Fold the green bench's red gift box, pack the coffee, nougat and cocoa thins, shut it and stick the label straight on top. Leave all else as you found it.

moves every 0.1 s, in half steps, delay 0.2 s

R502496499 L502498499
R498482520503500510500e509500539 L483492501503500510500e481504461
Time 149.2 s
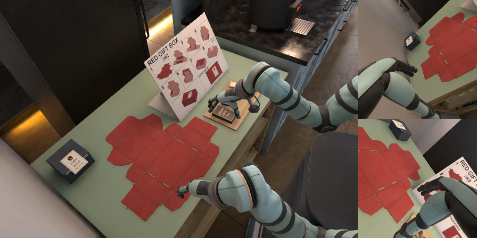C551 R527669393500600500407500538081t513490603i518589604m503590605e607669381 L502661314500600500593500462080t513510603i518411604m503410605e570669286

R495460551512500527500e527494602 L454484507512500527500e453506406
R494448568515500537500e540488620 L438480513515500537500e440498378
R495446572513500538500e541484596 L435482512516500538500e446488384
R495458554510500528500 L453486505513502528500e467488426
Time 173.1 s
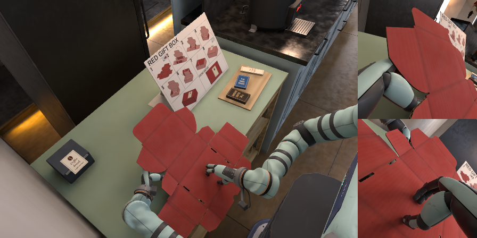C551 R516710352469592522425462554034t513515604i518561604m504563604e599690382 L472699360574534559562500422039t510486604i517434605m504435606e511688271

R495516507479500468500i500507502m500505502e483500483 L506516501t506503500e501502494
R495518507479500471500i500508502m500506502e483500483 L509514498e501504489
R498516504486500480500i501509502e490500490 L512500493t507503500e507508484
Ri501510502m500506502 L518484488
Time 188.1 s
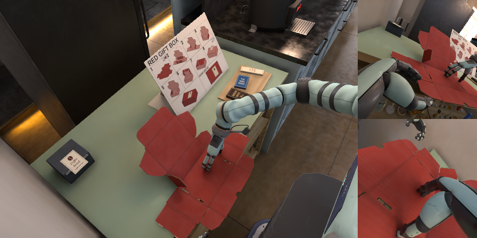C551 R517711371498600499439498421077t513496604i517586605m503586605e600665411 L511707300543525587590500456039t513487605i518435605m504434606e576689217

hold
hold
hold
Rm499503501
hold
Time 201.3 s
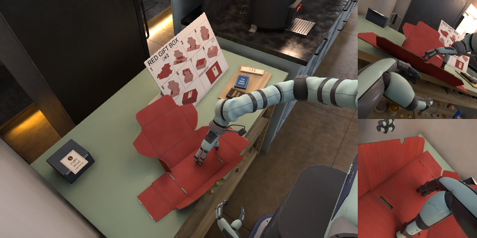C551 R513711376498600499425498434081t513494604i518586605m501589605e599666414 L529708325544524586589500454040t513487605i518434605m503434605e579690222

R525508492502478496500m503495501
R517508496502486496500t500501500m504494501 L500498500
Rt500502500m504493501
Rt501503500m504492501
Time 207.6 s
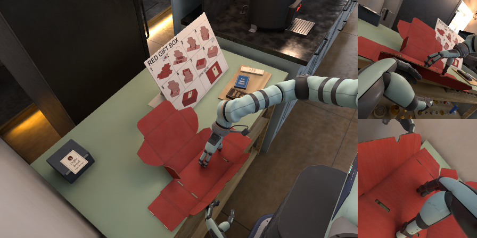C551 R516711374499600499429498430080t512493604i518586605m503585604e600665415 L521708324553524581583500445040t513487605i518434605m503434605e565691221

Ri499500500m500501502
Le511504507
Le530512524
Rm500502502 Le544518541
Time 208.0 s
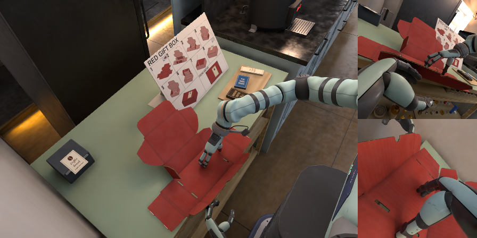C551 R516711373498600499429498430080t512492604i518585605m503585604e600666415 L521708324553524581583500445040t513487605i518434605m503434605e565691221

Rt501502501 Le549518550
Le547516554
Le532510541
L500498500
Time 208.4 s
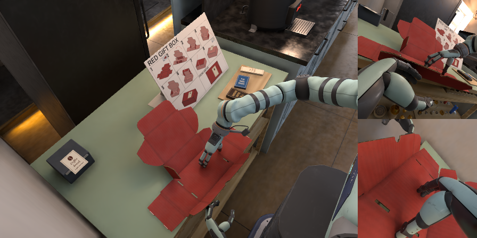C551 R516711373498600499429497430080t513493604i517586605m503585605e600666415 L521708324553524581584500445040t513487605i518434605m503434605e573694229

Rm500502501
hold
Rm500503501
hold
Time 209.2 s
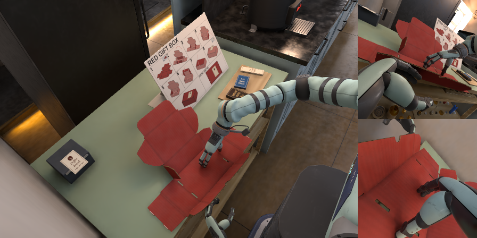C551 R516711374498600499429497430080t513493604i517586605m503585605e600666415 L521706326554524580583500444040t513487605i518434605m503434605e575696234

L487476537498518501500
Rm500504501 L484478537497522505500
L476478530493532511500
L471480521486540517500m501499500
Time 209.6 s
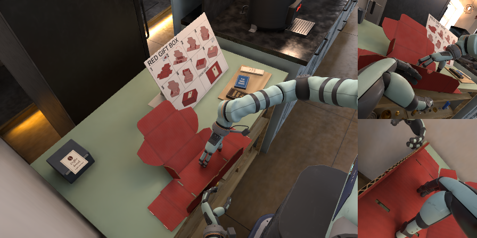C551 R516711374498600499429497430080t513493604i517586605m503585605e600666415 L520702333563525574576499436039t513487605i518434605m503435605e562697234

L468484518478536526500m501498500
Rt500501500 L471488519476524533500e406478521
L478496521474512537500m500497500e434482524
R503514500 L484504524470506543500e448484522
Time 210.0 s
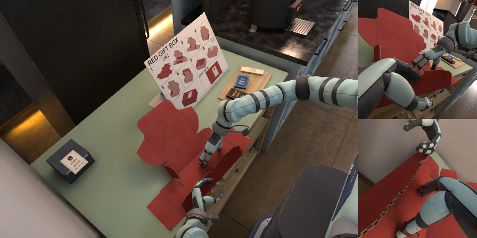C551 R516711374497600499429497430080t513493604i517586605m503586605e600666415 L514698338574544550556500417039t513487605i518434605m504436605e537694237

Rm501502501 L485508523470502545500m499496500e456486526
L481514518472500544500e466492528
R495500497500500500500t501498500m502499501 L493502495500500500500
Rm501498501 Lm499496501
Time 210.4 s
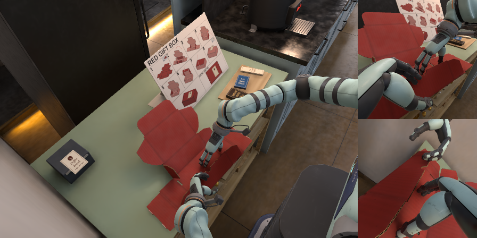C551 R516711374498600499429498430080t513495605i517586605m503589606e600665415 L511700342562569538553499415039t513487605i518434605m504435605e526691242

Rt500498499 L496498495
Rm500498499
Rm500497499 Lm499498500
Lm499499500
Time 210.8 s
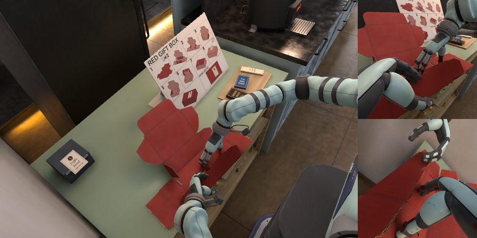C551 R516711374498600499428497430081t513494604i517586605m504588606e600665415 L511700342562569538552499415040t513487605i518434605m504433605e526691242

L496500495e508506509
R497500497502500499500t501500500m499498500 Le514512514
Rt500501500 Le516512516
Rt500502500 Lm499500500
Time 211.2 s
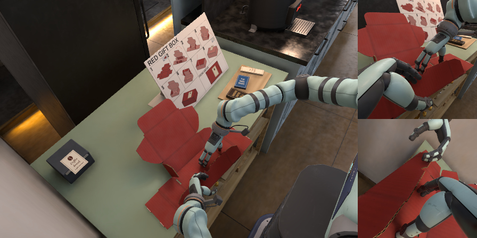C551 R515711374498600499429498430080t513493604i517586605m504585605e600665415 L511700342562569538552500415040t513487605i518434605m503433605e527692242

Rt500503500
R503500500t501504500m500500501
Rm500499500 Lm500499500
L502498499m501499500
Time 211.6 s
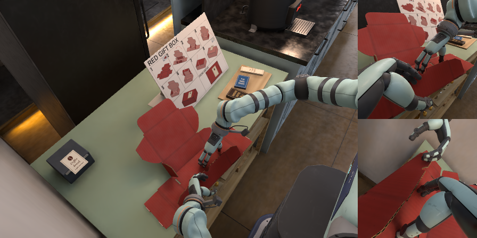C551 R515711374498600499429498430079t513494604i517586605m503586605e600665415 L511700341562569538553500415040t513487605i518434605m503434605e529693244

Rm500499500
hold
hold
hold
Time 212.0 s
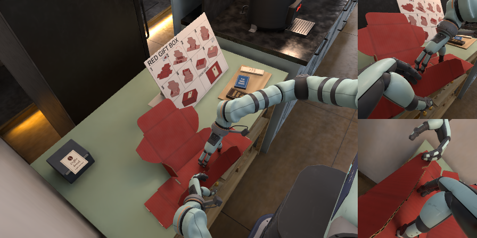C551 R515711374498600499429498430077t513496603i517586605m503586605e600665415 L511700341562569538553500415039t513487605i518434605m503435605e529693243

Rt500501501m501499501
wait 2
R504508502500500497500
R508516504502498496500 Lm500498501
R508518504
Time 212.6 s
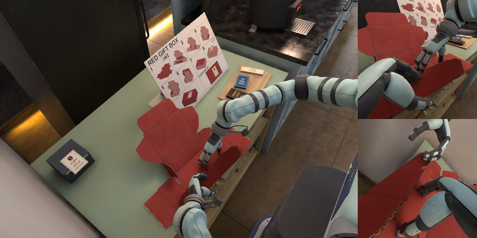C551 R515711374498600499428498430077t513496604i517586605m503586605e600665415 L511700341562569538553500415039t513487605i518434605m504435605e529693243

hold
Rm502497501
L500498503
Lm499498500
Re508538475
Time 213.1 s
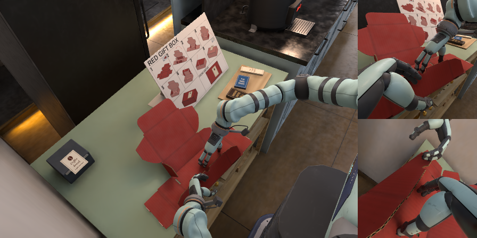C551 R516711374499600500429499430076t513498605i517586605m503587605e600665415 L511700341562569538553500415040t513487605i518434605m504434606e529693244

Rm502496502e513566453
Re511572439
Rm502495502e508570431 Lm499498499
Re503566425
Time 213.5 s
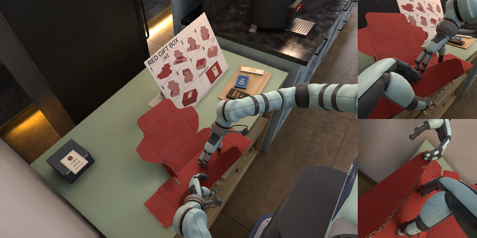C551 R516711374499600500429499430076t514498605i517586605m503587605e601671411 L511700341562569538552500415040t513487605i518434605m504434606e529693244

Re498558419
Rm502494501e497540437
hold
R507518502 Lm500498501
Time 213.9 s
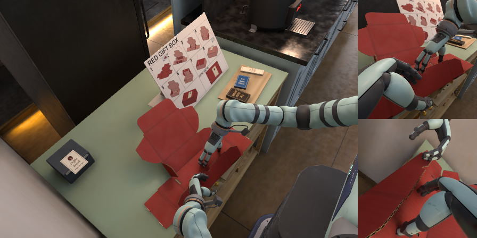C551 R516711374499600499429499430076t514498605i517586605m503587605e601684396 L511700341562569538552500415040t513487605i518434605m503435605e529693244

Rt499500500m502494502 Lm500498501
hold
hold
Rm503493502
hold
hold
Rm503492502
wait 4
Rm503491501
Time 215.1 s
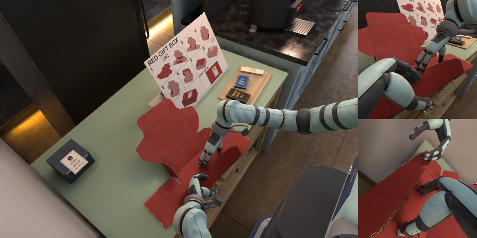C551 R515711374499600500428499430076t513497604i517586605m503587605e601686392 L511700341562569538552500415040t513487605i518434605m503434605e529693244

hold
hold
hold
hold
hold
Rm503491502
hold
hold
hold
Rm502490502
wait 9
Rm502489502
hold
hold
hold
hold
hold
Rt500500499
Lm500499500
Rt500501500
Rt500501500
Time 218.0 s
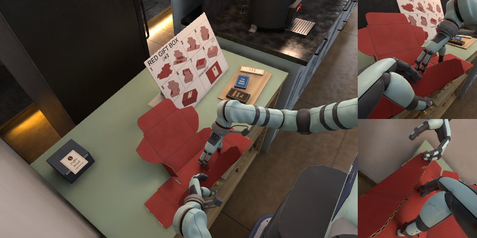C551 R515711374498600499429498430076t513497604i517586605m503586605e601686392 L511700341562569538552500415040t513487605i518434605m503434605e529693244

hold
Rm502489501
hold
Lm500498501
Rm502488501
hold
Lm500498500
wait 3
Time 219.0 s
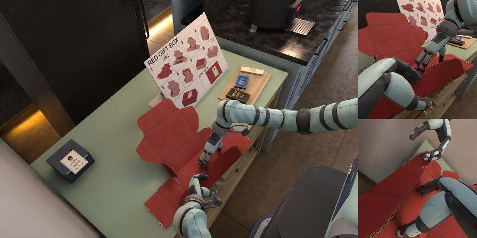C551 R515711374498600499429498430077t513497604i517586605m503586605e601686392 L511700341562569538553500415040t513487605i518434605m504435605e529693244

hold
hold
hold
Rm502487502
hold
hold
Lm499497500
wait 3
Lm500498500e520512517
Le538524536
Le544524544
Le543520545
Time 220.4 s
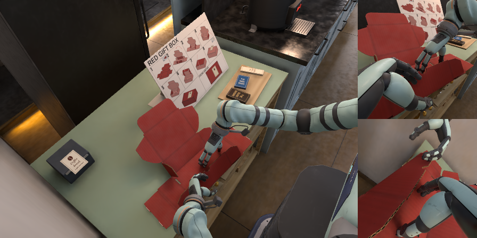C551 R516711374498600499429498430077t513497604i517586605m503586605e601686392 L511700341562569538552500415040t513487605i518434605m503434605e531694245

Rm502486502
hold
hold
hold
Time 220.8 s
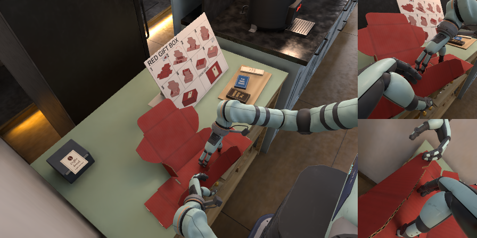C551 R516711374498600499429498430077t513497604i517586605m503586605e601686392 L511700341562569538552500415040t513487605i518434605m504434605e538698253

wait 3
Rt499501500
hold
hold
Rm503486501 L501488502
L501478502
L496490495508504485500m500499500e498500501
Rm502486501 L491510489522506467500e510504500
L495520478528494461500e538510489
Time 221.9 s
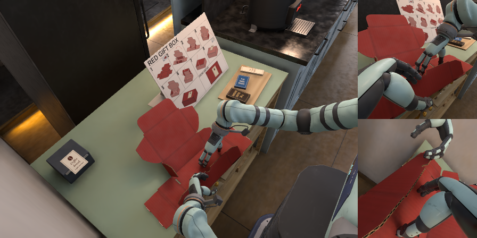C551 R516711374498600499429498430077t513497604i517586605m504586605e601686392 L511698341562569538552500415040t513487605i518434605m503434605e537698253

Rt500501500 L500522466526478463500e568514475
L504520461522472467500m498500500e570508463
L503522456518472472500e562500456
Rt500501500 L493522451515474480500e549496452
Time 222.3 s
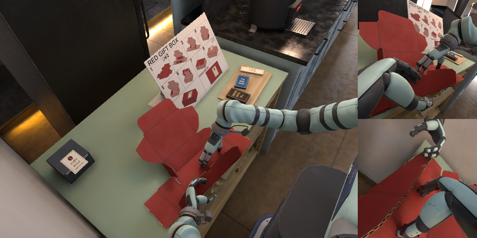C551 R515711374498600499429498430076t513496604i517586605m504585605e601686392 L510699338574547549555502416040t513487605i518434605m504433605e545700250

Rm501487502 L487522446508476491500e539494460
L481516456492486509500e517492468
Rm501488502 L480508470475498529500m501500500e488490473
L478506477468502540500e475490476
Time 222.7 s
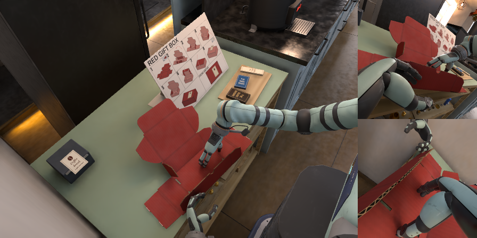C551 R516711374498600499429498430076t513497603i517586605m504585605e601686392 L508704326567526570572501431040t513487605i518434605m502434605e556699240

L478506477465504542500e477492478
Rt501501500m500488502 L479504478465504542500
Rm500489502 L479504478466504541500
L486502486476502528500
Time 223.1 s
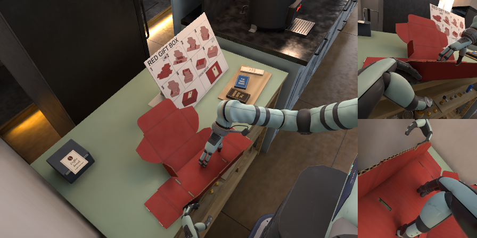C551 R516711374498600499429498430076t513497603i517586605m504585605e601686392 L503707320555557561571505430040t513487605i518434605m503434605e553697235

hold
hold
hold
Rm500490501
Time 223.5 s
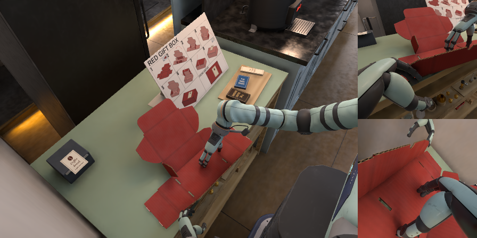C551 R516711374498600499429498430076t513497603i517586605m504585605e601686392 L499709316542576548569507428040t513487605i518434605m503434605e550696232

hold
Rt502500500 L503498503
hold
hold
Rt502501500m500491502
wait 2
Rm500491502
Rm500492502 Lm500501500
Rt503500500
hold
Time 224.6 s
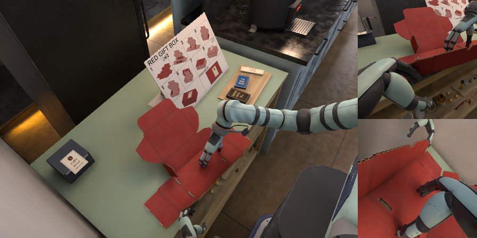C551 R516711374498600499429498429076t513497603i517586605m504585605e601686392 L499709316543576548569507428040t513487605i518434605m503435605e550696232

hold
Lm500499500
hold
hold
hold
Rm499493502
hold
hold
hold
hold
hold
hold
hold
Rm500494502
hold
hold
hold
Rm499494502
hold
hold
hold
Rm499495502
hold
hold
hold
hold
hold
hold
hold
hold
hold
Rm499496502
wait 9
Lm500501500
hold
hold
Rm499497502 Lm500499500
Lm500499500
hold
hold
hold
hold
hold
hold
hold
hold
L483492517
Rm500497501 L466488534e460504530
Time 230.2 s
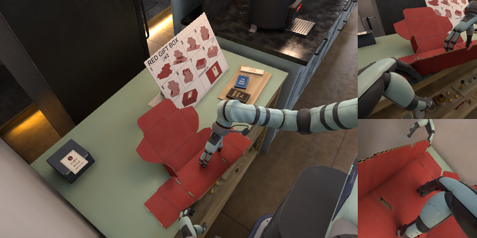C551 R516711374498600499429498429076t513497603i517586605m503586605e601686392 L499709316543576548569507428040t513487605i518434605m503434605e550696232

Rm500497501 L471488547e464506541
L491488555e476508543
L513488554500500503500
L525488546
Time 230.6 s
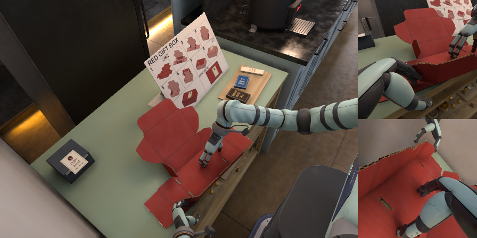C551 R516711374498600499429498429076t514497603i517586605m504585605e601686392 L494707324543576548569507428039t513487605i517435605m503434605e544696238

L520490530
Li501498500
hold
Rm499497502
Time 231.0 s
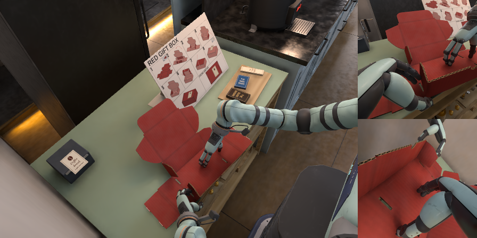C551 R516711374498600499429498429076t514497603i517586605m504586605e601686392 L498705332542577548569507428040t513487605i517435605m503434605e543698244

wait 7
Li500500501
hold
Rm499497502 L504498505t500496500i500503500m500503500
L508496516t500495500i500506499m500505500
L513496528t500495500i500507499
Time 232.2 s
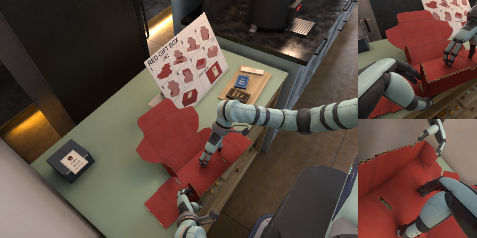C551 R516711374498600499429498429076t514497603i517586605m504586605e601686393 L498705332542577548569508428040t513487605i518434606m503434605e543698244

L520496527t500495500i500505500m500505500
L525498518t500501500i500504500m500505500
L523498512i500498500m500505500
L520498509t500501500m500505500e518504509
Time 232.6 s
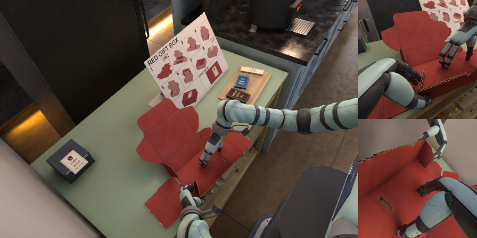C551 R516711374498600499429498429076t514497603i517586605m503586605e601686392 L501705336542577548569507428031t512483605i518440605m503439605e544699247

L517498504m500505500
L511498501i500499500m500505500
Lt500492498i500504499m500501499
Li500505499m500500499
